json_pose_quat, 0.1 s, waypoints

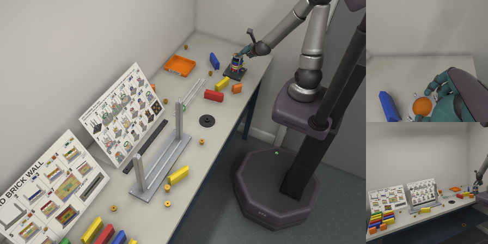R 455 -168 146, 70 7 -71, -7 -98 -18, 24, tips 15 20 124, 16 72 125, 6 46 62, -10 43 56, -22 42 51. Base. Camera -4 1250 1258, 33 -56 -76, -86 -51 0
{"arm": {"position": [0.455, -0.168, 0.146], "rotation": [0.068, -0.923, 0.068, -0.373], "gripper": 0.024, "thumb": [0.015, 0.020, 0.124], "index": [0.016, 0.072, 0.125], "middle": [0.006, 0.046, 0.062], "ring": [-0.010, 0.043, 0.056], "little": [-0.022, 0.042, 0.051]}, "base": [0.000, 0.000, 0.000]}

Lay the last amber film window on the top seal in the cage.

{"arm": {"position": [0.454, -0.168, 0.139], "gripper": 0.008, "thumb": [0.016, 0.034, 0.121], "index": [0.017, 0.059, 0.122], "ring": [-0.010, 0.043, 0.055]}, "base": [0.000, -0.001, 0.000]}
